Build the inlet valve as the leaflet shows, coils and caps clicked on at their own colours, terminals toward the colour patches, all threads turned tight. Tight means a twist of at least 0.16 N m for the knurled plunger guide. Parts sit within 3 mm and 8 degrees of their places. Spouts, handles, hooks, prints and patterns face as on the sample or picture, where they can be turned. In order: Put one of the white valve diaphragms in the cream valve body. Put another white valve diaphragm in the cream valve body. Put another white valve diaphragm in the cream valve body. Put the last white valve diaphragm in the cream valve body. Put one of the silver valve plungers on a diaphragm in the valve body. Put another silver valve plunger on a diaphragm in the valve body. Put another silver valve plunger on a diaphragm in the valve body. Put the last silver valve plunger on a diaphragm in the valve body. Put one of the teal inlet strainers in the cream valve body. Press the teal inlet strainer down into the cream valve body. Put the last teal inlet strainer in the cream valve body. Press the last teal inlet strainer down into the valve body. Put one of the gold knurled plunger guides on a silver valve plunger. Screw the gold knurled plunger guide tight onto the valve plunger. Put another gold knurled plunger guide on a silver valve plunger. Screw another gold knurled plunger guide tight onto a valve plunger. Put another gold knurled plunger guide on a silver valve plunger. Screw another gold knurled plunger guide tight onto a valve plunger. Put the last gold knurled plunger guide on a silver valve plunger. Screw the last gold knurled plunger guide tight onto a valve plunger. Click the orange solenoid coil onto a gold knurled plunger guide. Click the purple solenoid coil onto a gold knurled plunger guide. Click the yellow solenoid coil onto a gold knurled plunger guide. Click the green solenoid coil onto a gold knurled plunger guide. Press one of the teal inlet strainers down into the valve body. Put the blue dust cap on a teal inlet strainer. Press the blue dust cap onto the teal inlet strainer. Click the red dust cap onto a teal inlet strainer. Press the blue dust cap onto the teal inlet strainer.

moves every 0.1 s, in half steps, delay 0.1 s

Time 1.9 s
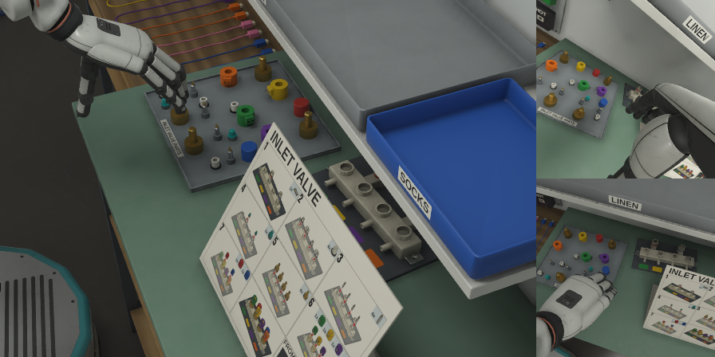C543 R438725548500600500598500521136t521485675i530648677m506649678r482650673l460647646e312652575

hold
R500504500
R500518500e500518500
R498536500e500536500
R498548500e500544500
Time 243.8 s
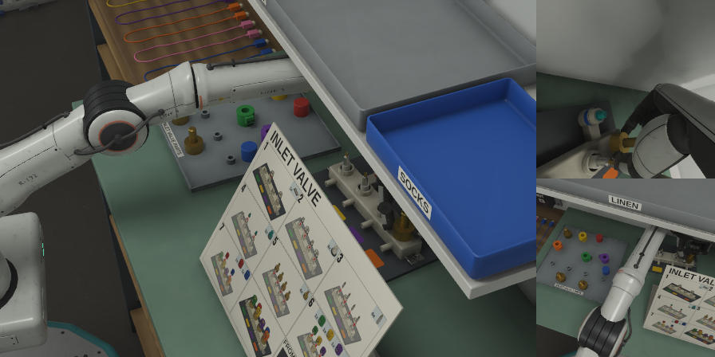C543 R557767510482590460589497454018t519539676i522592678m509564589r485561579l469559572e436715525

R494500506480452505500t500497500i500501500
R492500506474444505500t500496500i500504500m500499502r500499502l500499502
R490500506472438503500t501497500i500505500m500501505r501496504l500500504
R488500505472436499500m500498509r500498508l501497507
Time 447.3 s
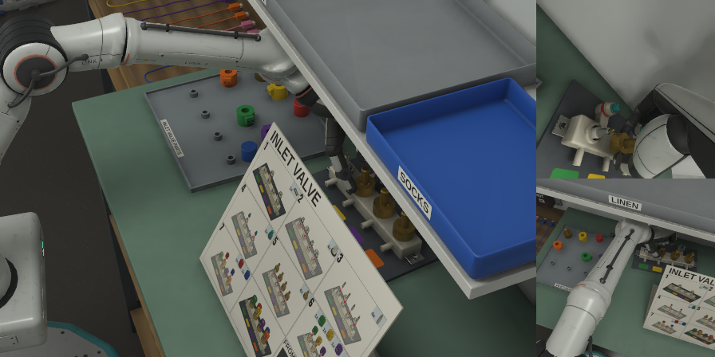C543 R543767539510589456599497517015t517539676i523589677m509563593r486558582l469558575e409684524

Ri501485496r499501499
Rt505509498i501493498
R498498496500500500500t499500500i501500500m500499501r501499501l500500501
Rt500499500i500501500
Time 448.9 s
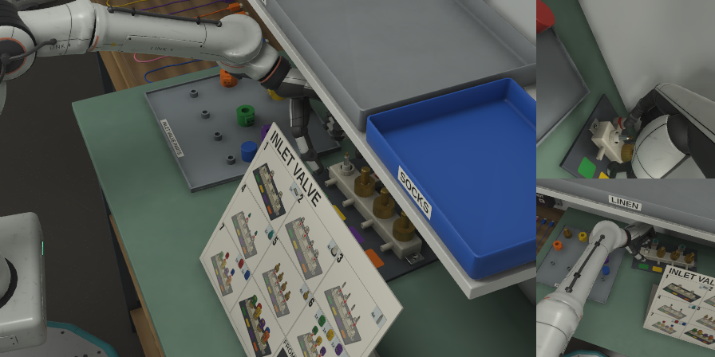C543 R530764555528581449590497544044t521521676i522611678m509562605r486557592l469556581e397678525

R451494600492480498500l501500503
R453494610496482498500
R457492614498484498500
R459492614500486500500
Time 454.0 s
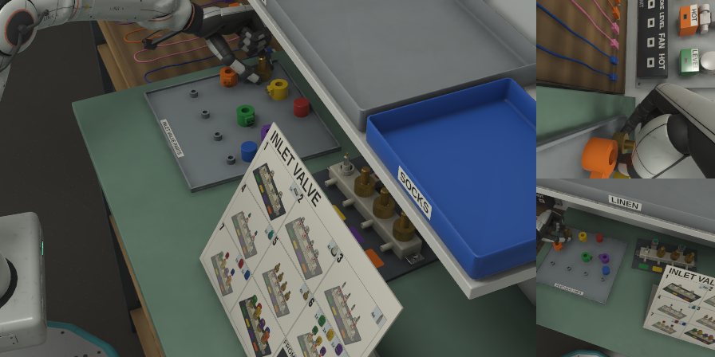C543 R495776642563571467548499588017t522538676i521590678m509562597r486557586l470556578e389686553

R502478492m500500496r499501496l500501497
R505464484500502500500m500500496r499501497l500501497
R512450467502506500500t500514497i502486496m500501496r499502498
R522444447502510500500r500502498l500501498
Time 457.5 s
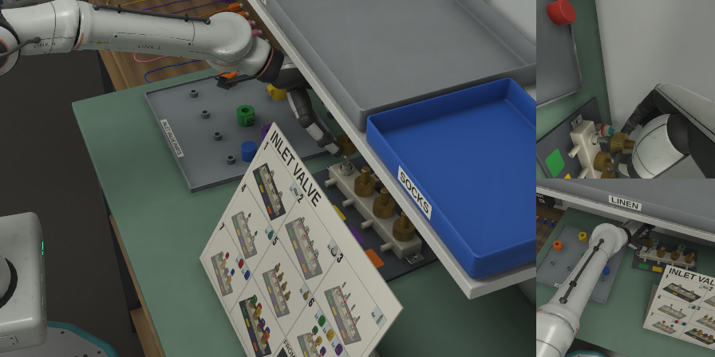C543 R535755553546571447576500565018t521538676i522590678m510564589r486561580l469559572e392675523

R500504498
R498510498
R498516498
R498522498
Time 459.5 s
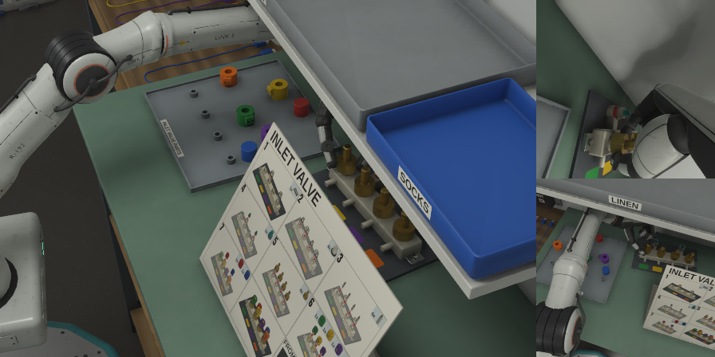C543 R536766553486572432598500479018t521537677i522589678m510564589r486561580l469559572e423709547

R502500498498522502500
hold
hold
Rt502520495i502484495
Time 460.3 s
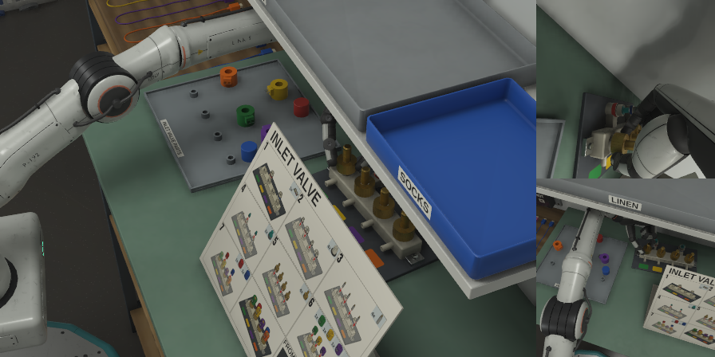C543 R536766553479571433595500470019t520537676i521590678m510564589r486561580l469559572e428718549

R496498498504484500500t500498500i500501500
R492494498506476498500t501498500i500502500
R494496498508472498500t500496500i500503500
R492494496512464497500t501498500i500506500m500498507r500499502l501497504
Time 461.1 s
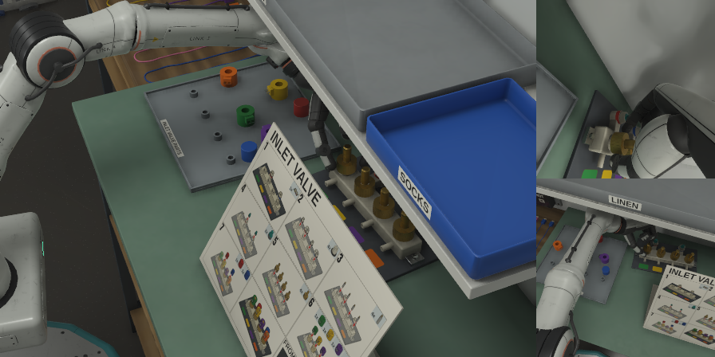C543 R535766553509578438599500515025t521534677i522598678m509563598r486558587l469556578e411690537

R488494491520440505500m500500503l501500502
R490494490518448503500m500500503r500500503l501500502
R494494492514464503500m500500503r500500503l501500502
R498496496510472504500m500500503r500500503l500500503
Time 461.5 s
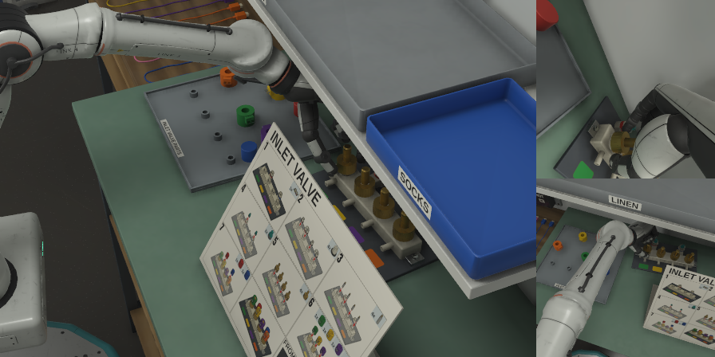C543 R534766552528584454586500551025t521534677i521599678m509563602r486558590l469556581e400679525

R500496494508474504500
R498496494508474504500m500500502r500499502l501500502
R498494494508474504500m500499502l501500501
R498496492508476504500m499499502
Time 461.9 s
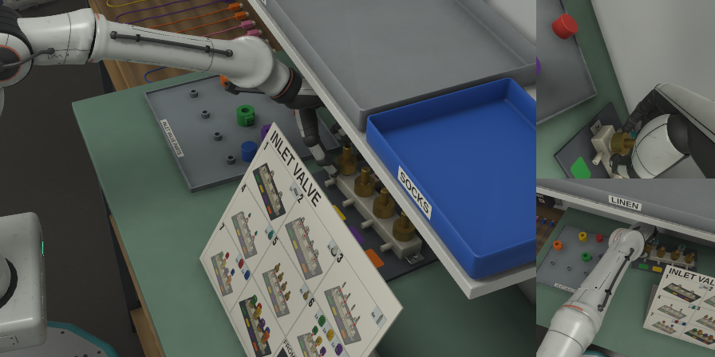C543 R534766553533587464574499568025t521534677i521599678m509562604r486557593l470556584e398677520

R498498492508474506500
R500498492506472506500m499500502
R500498494506474506500
R500498496506482504500
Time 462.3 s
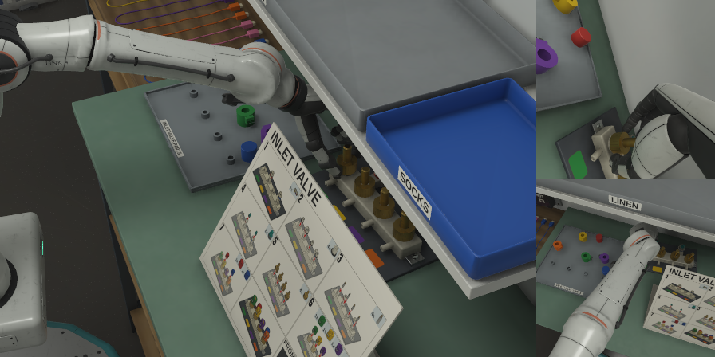C543 R534766553537590475559499581024t521534677i521599678m508561605r486557594l470556584e398677517

hold
Rm500500501
hold
Rt500502500i501497500
R500500496t500505500i501494500m500501500
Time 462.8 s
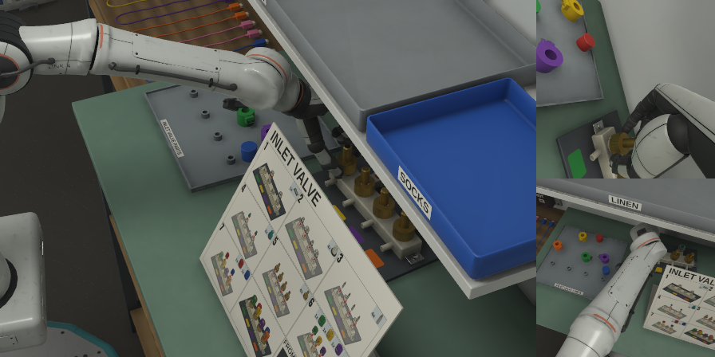C543 R534766553537591479554498584024t521535677i522598678m509561605r486557594l470556584e399677516

R502500496500498500500t500505500
Rt500504500i500495500
Rt500499500i500495500m500500501
R500500498500510500500t500503499i500496499
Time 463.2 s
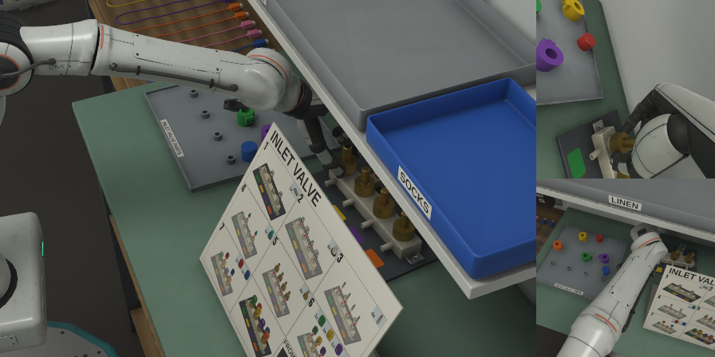C543 R534766552537591479554498584019t522538677i522593679m509562605r486557594l470556584e400677516

R500500500500526502500t500511498i500490497m500500498r500500497l500500498
R500500500500532500500t501518496i502484495m500500496r500500496l501500496
R500500502500532500500t502518495i502482494m500500495r500500496
R500498502500532498500t502519495i502482495m500500495r500500496l501501496
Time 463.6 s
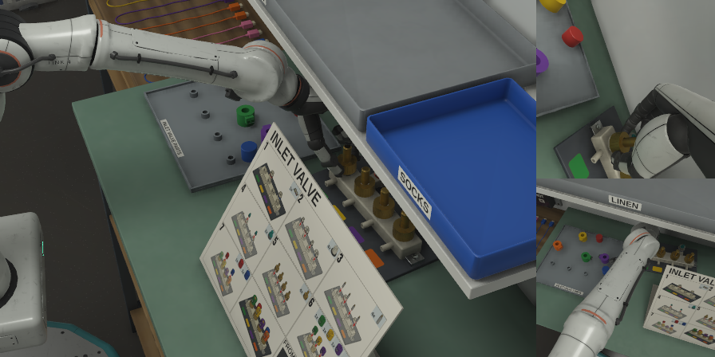C543 R535766552532591473568498573015t520540676i522591678m509562601r486557590l470556581e399677518

R502498502498534498500m500500496r500500496l501501496
R502498500498532498500t503519495m500500496r499500496
R502498500500534500500m500500496r499501496l500501497
R502498500498544500500m500500496r500501496l500501497
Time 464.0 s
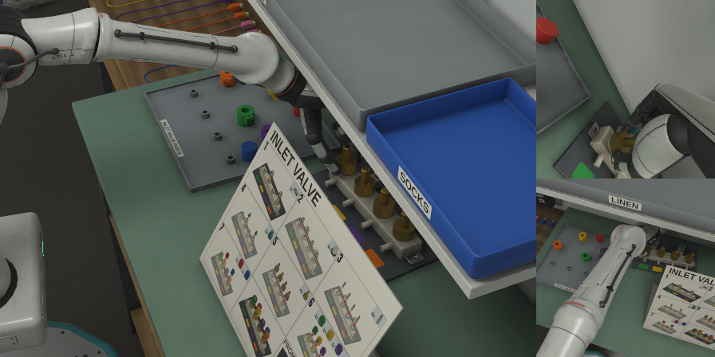C543 R535766552524591466584498554015t520540676i522591678m509562596r486557585l470557577e399678521

R504498500498552498500m500500496r500501496l500501497
R506498500498558498500m500501496r500501497l500501497
R506496500498564498500
R508498500496570498500m500501498r499502499l500501499
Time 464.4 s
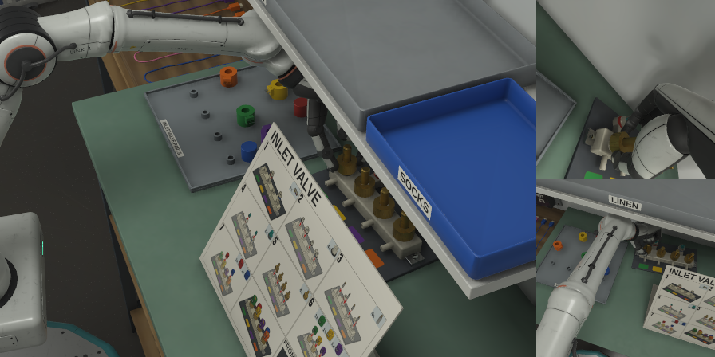C543 R535766552509591459599498516016t521540676i522591678m509563590r486558581l469558573e404682527

R508498498496568500500
R506496498498562500500
R506496496498556500500r500502499
R504496496496550500500
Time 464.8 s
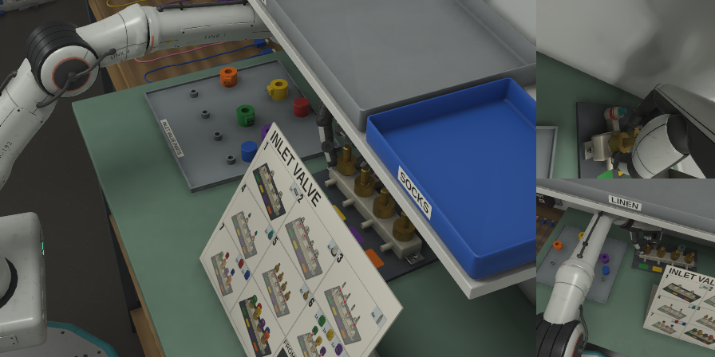C543 R536766552489591460594497467016t520539676i522590678m509564589r486560580l469559573e416695537

R504496496496542502500
R502498498498532502500
R500498498500518502500
hold
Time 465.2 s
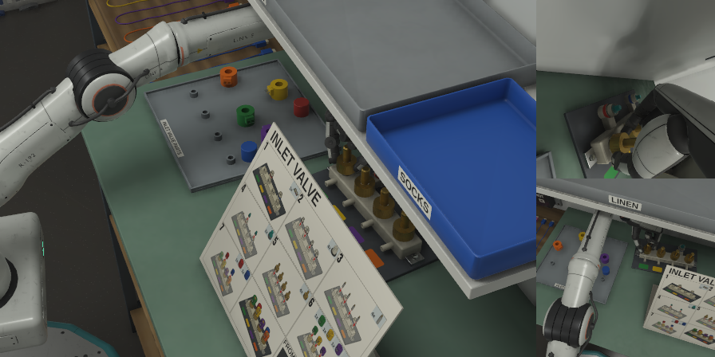C543 R536766552478591464581497441016t519539676i522590678m509564589r486561580l469559572e428713544

hold
Rt505519495i503484495
R498496498500500500500t502509498i501492498
Rt499500500i499500500
R498496498500488500500t500499500i500501500
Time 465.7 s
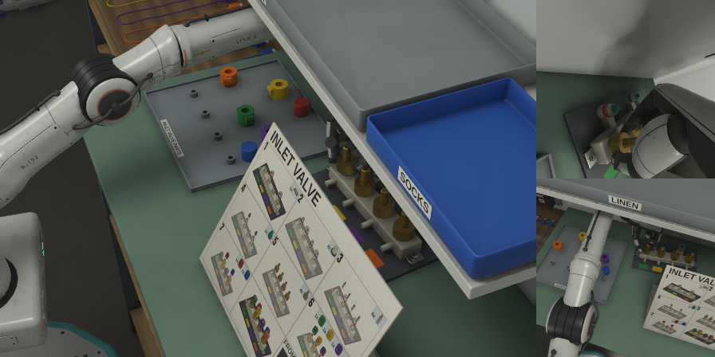C543 R536766552477590464580497441017t520539676i522590678m509564589r486561580l469559572e429716544

R496496498500474500500t500499500i500501500
R494496500500462500500t500499500i500502500
R494498500500454500500t499498500i500503500
R492498500502446500500t500497500i500506500m500500503r500500504l500500503
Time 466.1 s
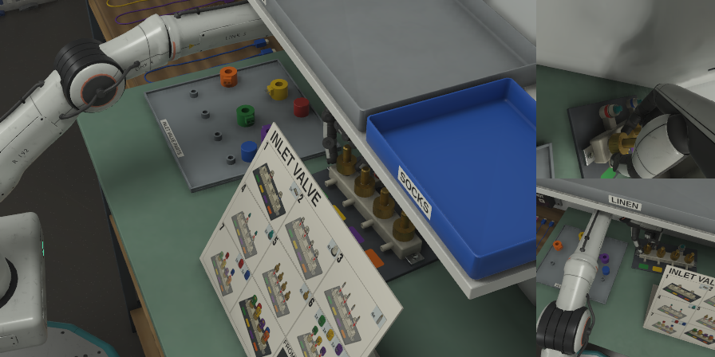C543 R536765552483590460589497455021t520536677i521593678m509564589r486561580l469559572e423704541

R490498498504442500500t501497500m500498510r500499506l500499505
R490500498504436498500t501499500m500498512r500497510l502495506
R490500498504428498500t501501500m500497507r500498506l501497507
R488498499504430500500m500499505l500500504
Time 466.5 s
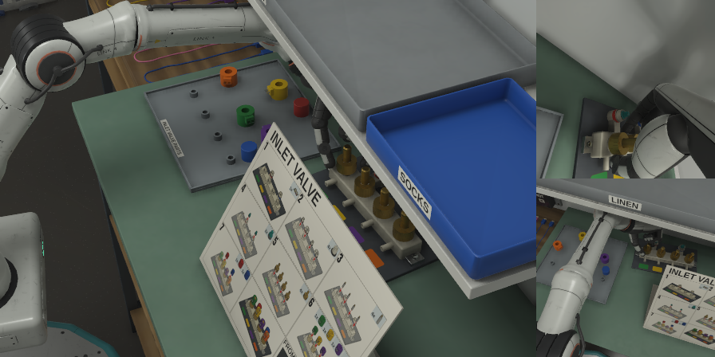C543 R536766552501590456600498497026t520533677i522599678m509562598r486559587l469557578e410688533

R490498496504438500500m500500503r500500503l500501504
R492498494504442500500m500501503
R494498494504452500500m500501502r500500503
R496498494504464500500m499501503r500499502l501499501
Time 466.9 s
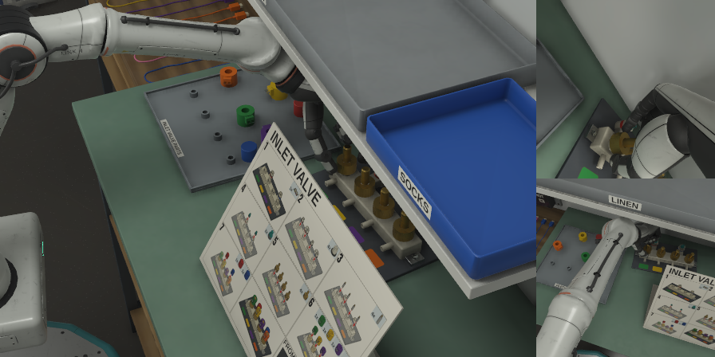C543 R535766552521590461589499545024t521534677i522599678m509561603r486558592l469556583e401679523

R496498496504468500500
R496500494504468502500
R496500494502466502500m500501502
R496500494502466500500
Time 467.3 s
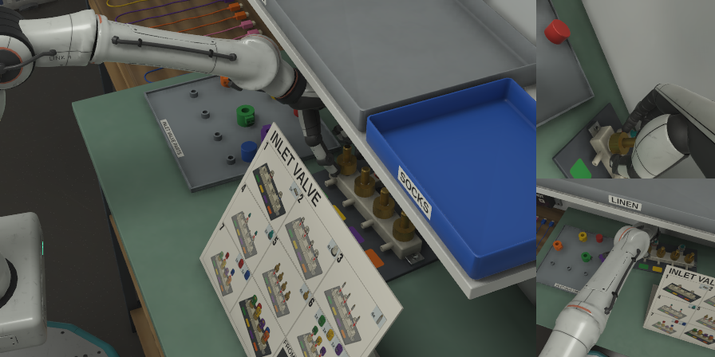C543 R535766552530590469574498567025t521534677i522599678m508561605r486557594l470555585e399677519

R496500494502466500500
R498500496502472502500m500501501
R500502496502486502500
hold
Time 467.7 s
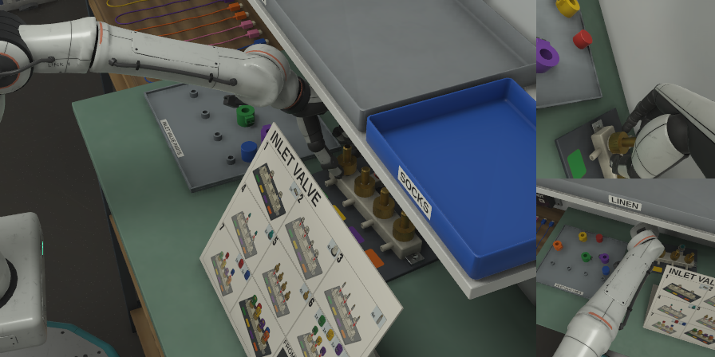C543 R535766552536590477556499583025t521534677i522599678m509562606r486557594l470555585e399677516

R498500498502498500500
Rm500500501
hold
Rt501505500i500495500
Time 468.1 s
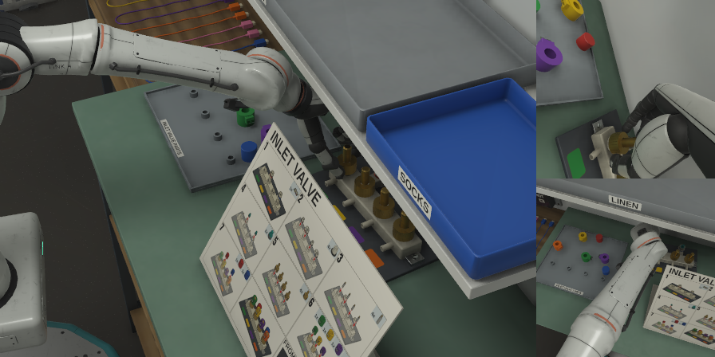C543 R535766552537591479554498584025t521534677i522599678m509562606r486557594l470555585e400677516

Rm500499500
R498502498500498500500t500505500i499494500
Rt500499500i500494500
R498502498500504500500t500499500i500494500
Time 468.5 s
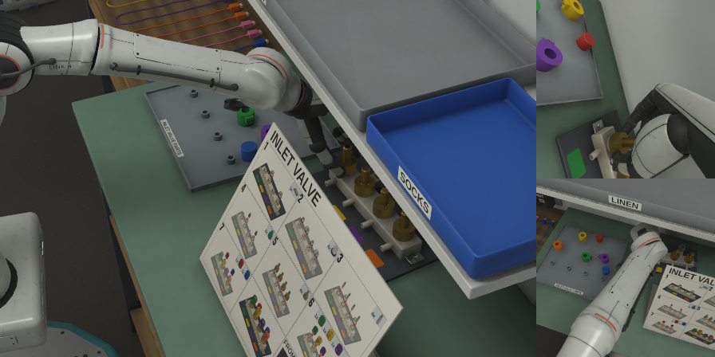C543 R535766552537591479554498584019t521537677i522595678m509562605r486557594l470555585e400677516

R500502498500516500500t500501500i500498500
R500502500500528500500t501508499i501493498m500500499r500500499l500500499
R500502500500534500500t501515497i502486496m500500496r500500496l500500497
R500500500500534500500t502520495i503481494m500500495r500500496l501501496
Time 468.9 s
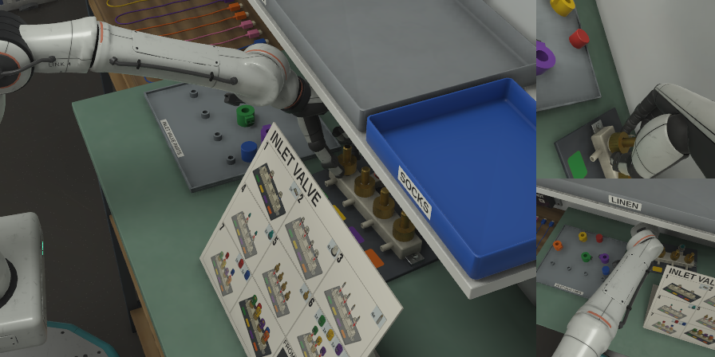C543 R535766552534591475563498578017t521538677i522591679m509561604r486557593l470555584e399677517

R500500502500534500500m500500495r500500496l501501496
R500500502500532498500m500500496r500500496l501501496
R500500502498532498500m500500496r500500496l501501497
R502500500498538500500m500500496r500501496l500501497
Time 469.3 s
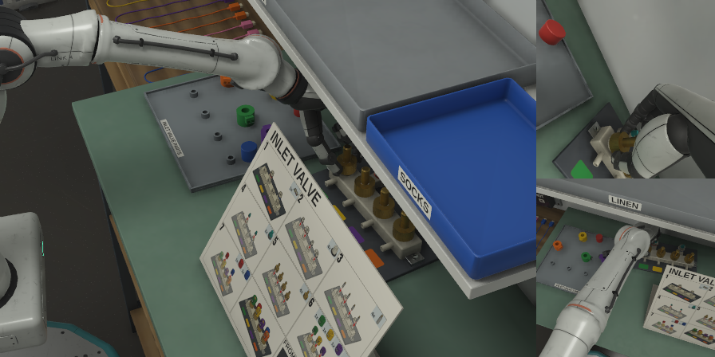C543 R535766552526591468580498559015t520540677i522590678m509562598r486557588l470556579e399678520

R502500500498548500500t503518495m500500496r499501496l500501497
R504500502498554498500m500500496r499501496l500501497
R504498502498560498500m500500496r500501497l500501497
R506498500498568500500
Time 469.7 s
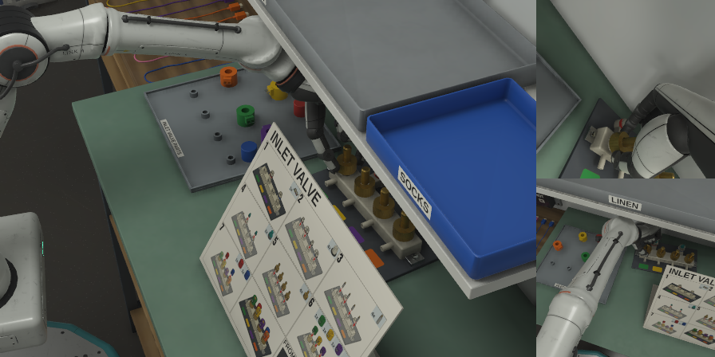C543 R535766552514591461596498529015t521540677i522590678m509562593r486558583l470558575e403681525

R506498500496572500500m500502498r500502498l500501498
R506498500496566500500
R506498498496558500500
R504498498496556500500i502483495r499502499
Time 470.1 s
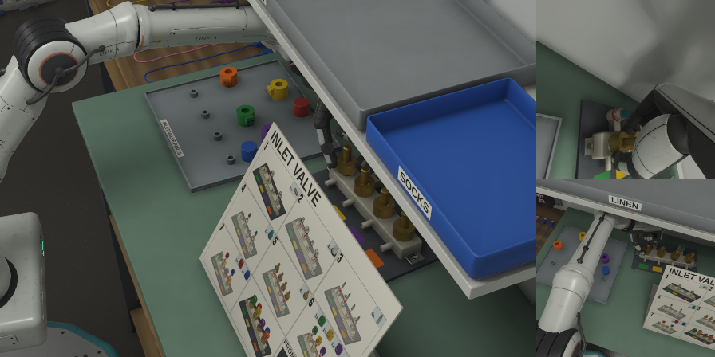C543 R535766552493591459598498479016t521539677i522590678m509564589r486560580l469559572e414692535

R504498498496548500500
R504498498498538500500
R500498498498526500500
R498498498498512500500t505519495
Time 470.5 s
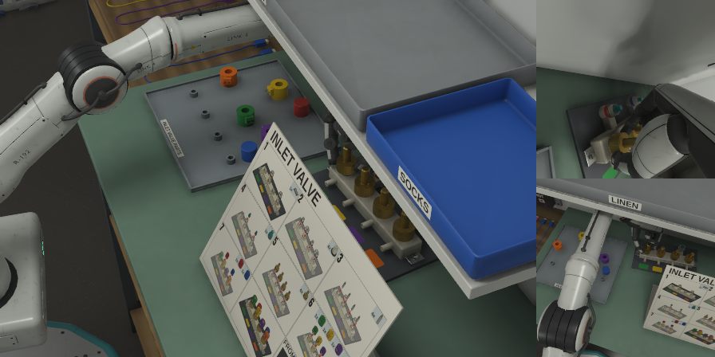C543 R536766552479591464582497443016t519539676i522589678m509564589r486561579l469559572e428713543

hold
hold
Ri502484495
Rt502509498i501492498
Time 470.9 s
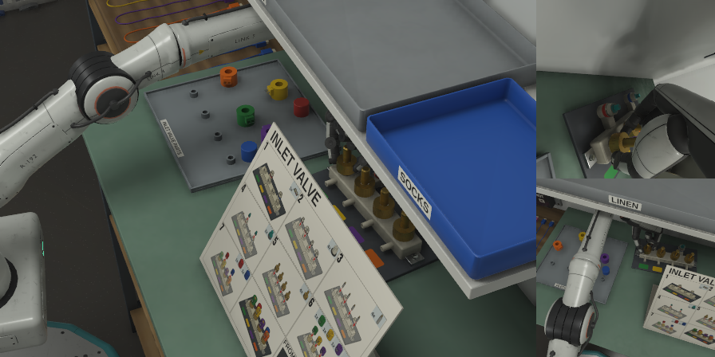C543 R536766552477590464581496441016t520539676i522590678m509564589r485561579l469559572e429714544

Rt500499500i501500500
R498498500500488500500i500501500
R498498500500474500500t500498500i500501500
R496496500500464500500i500502500
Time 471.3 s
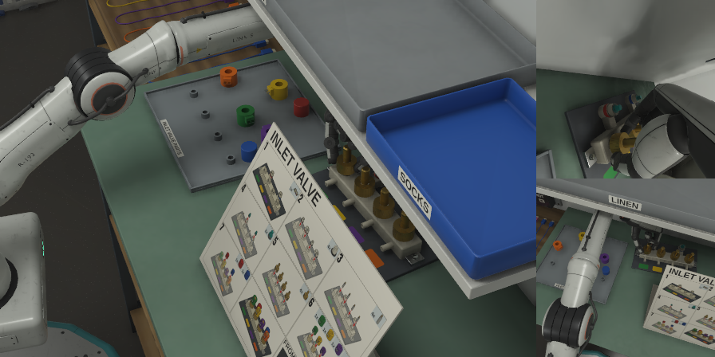C543 R536766552479590462584497446019t520537677i522592678m509564589r485561579l469559572e427712543

R494498500502456500500t500497500i500503500
R492498498502448500500t500496500i499506500m500498506r500500504l500499502
R492498496504442498500m500498510r500496508l501497508
R490498498504434498500t501500500m500498510r500498505l501498505
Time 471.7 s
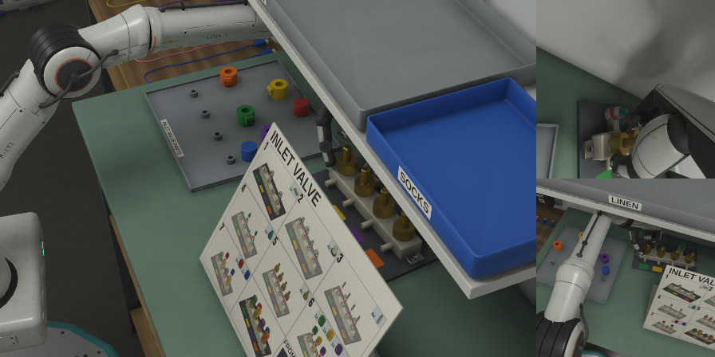C543 R536766552493590456598498479025t520533677i522597678m509562593r486561582l469558574e417696538

R488496499504430500500m500498506r500498508l502497505
R490496498504434500500m499499504r500499507l501498504
R492498496504440500500m499500503r500499506
R492500494504444500500l500500502
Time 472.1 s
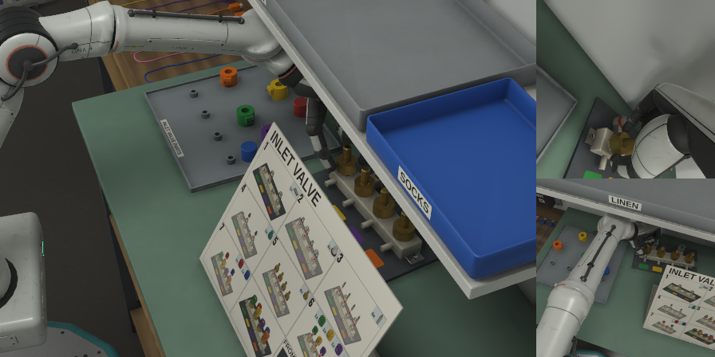C543 R535766553514590458596499529024t521534677i521599678m509560602r486557592l470554581e404682527

R494498494504452500500m500501502l500501502
R496498494504462500500m500502503r500500501
R498498494504468500500m500502503l501501502
R496500494504468500500m500502503
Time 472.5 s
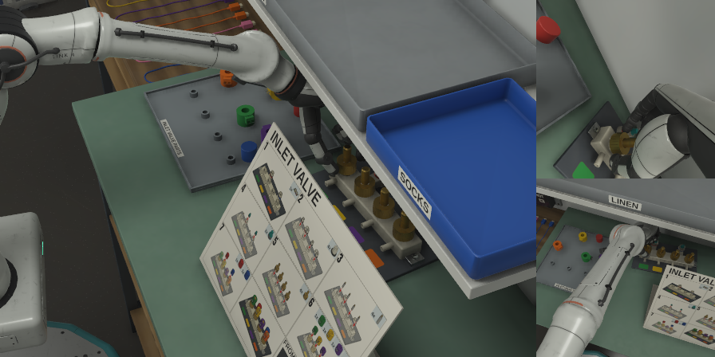C543 R535766553528590467579499562025t521534677i521599678m509561604r486557594l470555584e399678520

R496500494502468500500
R498500492502466502500m500501503
R498500494502466502500
R498500494502470500500
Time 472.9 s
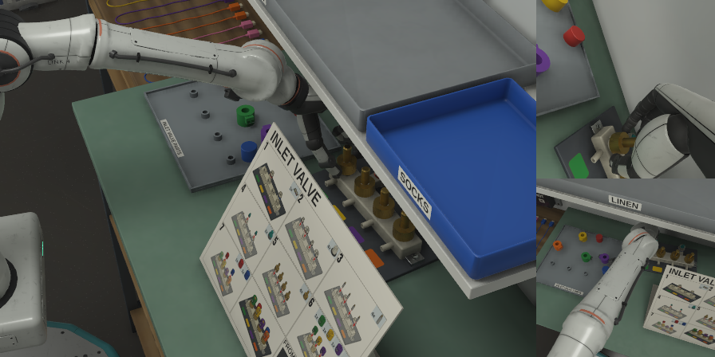C543 R535766552534590474563498578025t521534677i521599678m509562606r486557594l470556585e399677518

R498502496502484502500
hold
Rm499500501
R500502498502500500500
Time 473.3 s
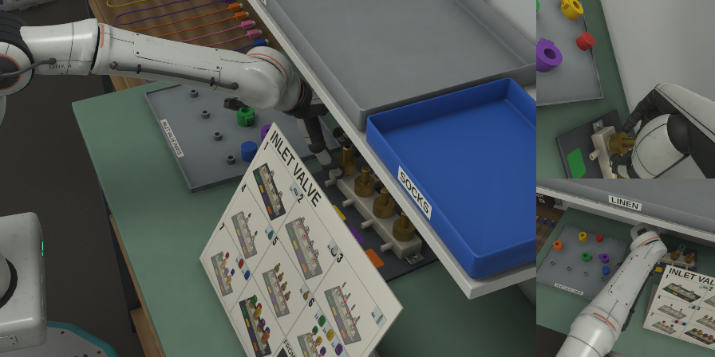C543 R535766552536591478555498584025t521534677i521599678m509562606r486557594l470556585e400677516

hold
Rm500500501
Rt500504500i500495500m500499500
R498502496500498500500t500505500i500494500
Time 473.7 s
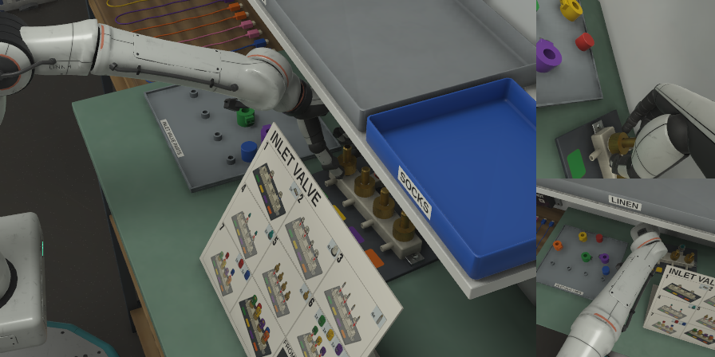C543 R535766553537591479555497584025t521534677i522599678m508562606r486557594l470556585e400677516

Rt500505500i500494500
R498502496500498502500t500499500i500494500
R498502496500502502500i500494500
R500502498500516500500t500501500i500498500
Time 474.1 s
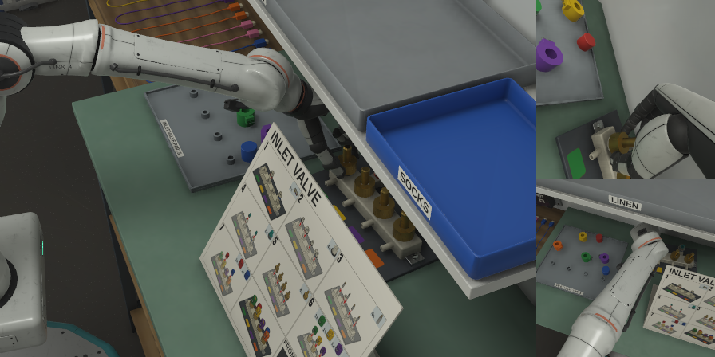C543 R535766552536591479554498584018t521537677i522592679m509561605r486557594l470556585e400678516

R500502498500528500500t501509498i501492497m500501498r500500498l500500498
R500502500500534500500t501516496i502485495m500500496r500500496l500500496
R500502500500534500500t501519495i502480494m500500495r500500496l501500496
R500500500498532500500m500500495r500500496l501501496
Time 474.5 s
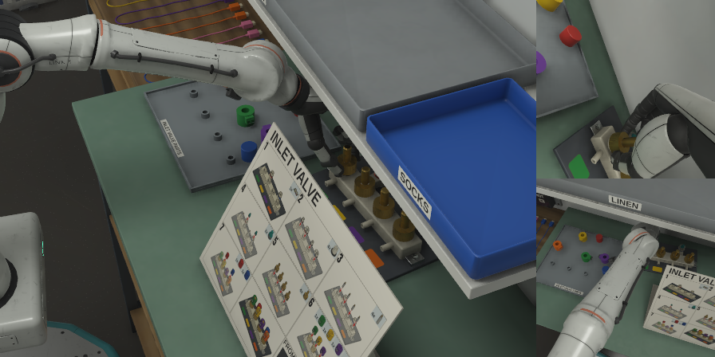C543 R535766552531591472570498571015t521540676i522591678m509562602r486557591l470556582e399677518

R500500500498532498500t502517496m500500496r500500496l501501496
R500500500498534498500i503481494m500500496r500501496
R502500500498536500500m500500496r500501496l500501497
R502500500498546500500m500500496r500501496l500501497
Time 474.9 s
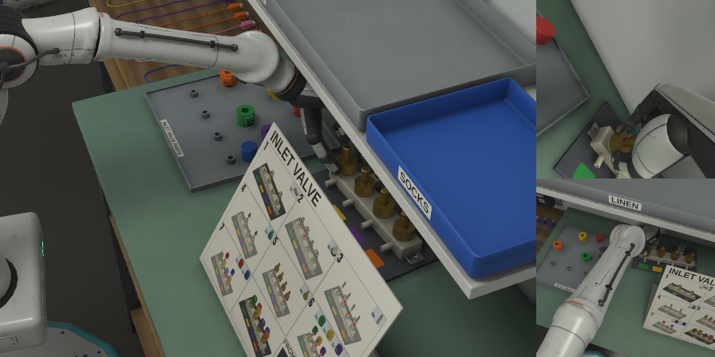C543 R535766552523591465586498552015t521540676i521590678m509562597r486558586l470557577e399678521

R504500500498554500500m500500496r500501496l500501497
R504500500498558498500m500500496r500501496l500501497
R506498500498568498500
R506498498496572500500m500501497r499502498l500501499
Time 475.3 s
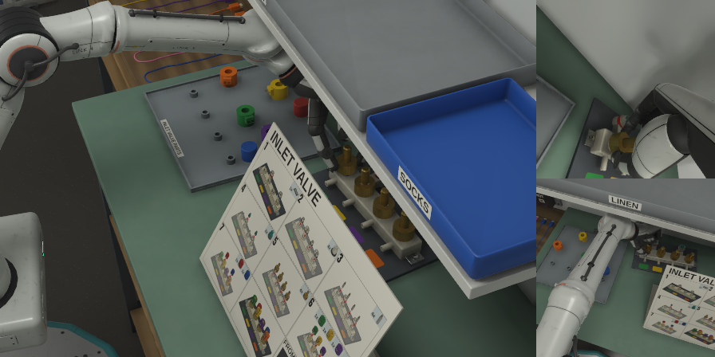C543 R535766552505591459600497506015t521539676i522590678m509562591r486559581l469559573e407685530

R506498498496568500500
R506498498496560500500
R504498496496556500500
R504498496498548500500
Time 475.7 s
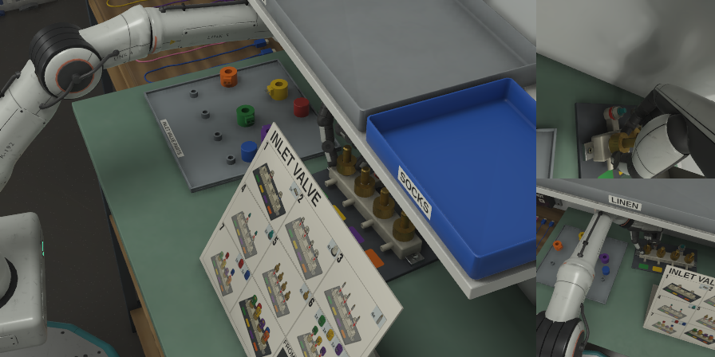C543 R536766552487591460593497464016t521539676i522589678m509563589r486560580l469559572e417696537

R502498498498538502500
R500498498498528502500
Rt504519495i503483495m500501500r500501499
R498498498
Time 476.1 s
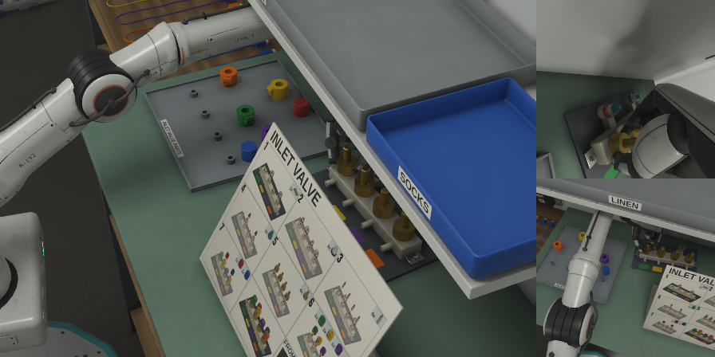C543 R536766552478591464581497441016t519539676i522589678m509563589r486560580l469559572e428713543

hold
R498498498500500502500
hold
hold
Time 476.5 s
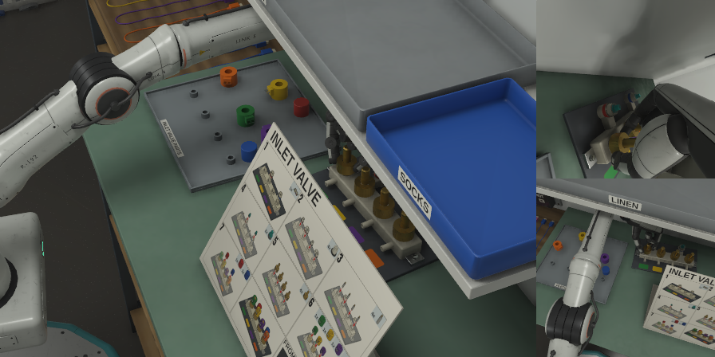C543 R536766552477590464581497441016t520539676i522589678m509564589r486561579l469559572e429715544

R498498500500502500500t502510498i501491498
R498498500500500500500t499500500i500499500
R498498500500486500500t500499500i500501500
R496498500500474500500t500499500i500501500
